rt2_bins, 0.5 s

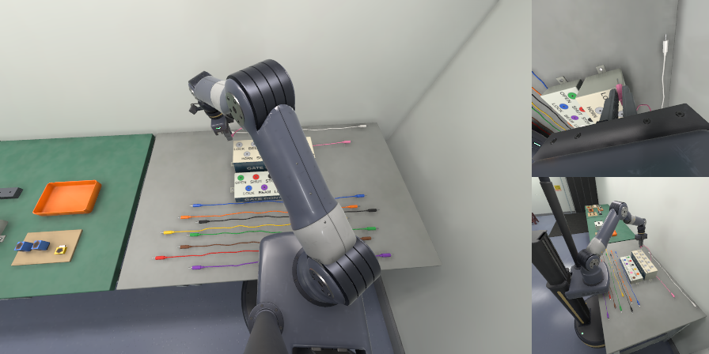R 536 314 132, 3 -18 -98, 99 13 1, 10. Base. Camera 8 157 740, 50 1 -87, 3 -100 0

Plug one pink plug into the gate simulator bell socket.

0 123 87 153 55 120 129 255 128 128 128
